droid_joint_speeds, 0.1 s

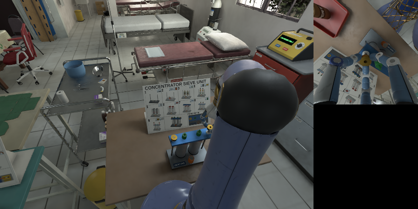R joints 19 9 -16 115 3 56 -135, 374 -209 216, 0 1 -100, -15 99 1, 24, tips 0 -20 146, 17 9 146, -17 10 146. Torso joints 581. Base. Camera 21 132 760, 71 -16 -69, -23 -97 0

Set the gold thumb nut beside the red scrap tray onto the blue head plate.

[0.01, 0.02, 0.00, 0.05, 0.01, -0.07, -0.01, 0.94, 0.000, 0.000, 0.000, 0.000, 0.000, 0.000, 0.000, 0.000, 0.000, 0.000, 0.000, 0.000, 0.00]
